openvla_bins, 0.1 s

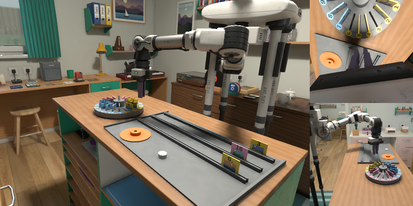R -61 -38 901, -3 96 29, 38 -26 89, 14. Base. Camera 336, 2 -96 -29

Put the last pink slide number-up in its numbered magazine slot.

141 132 113 128 134 130 32 128 128 128
